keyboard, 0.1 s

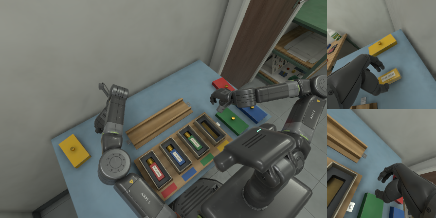R 276 702 477, 10 99 7, -48 -1 88, 27, tips 15 26 124, 23 68 125, 6 68 125, -10 40 66, -22 39 60. L -298 724 371, -10 99 9, 67 0 74, 43, tips 15 -18 124, 24 -76 125, 6 -76 125, -10 -40 66, -21 -39 60. Base. Camera 1586, -1 84 54, 100 1 0

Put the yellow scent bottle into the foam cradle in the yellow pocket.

R> d10 w3 q4
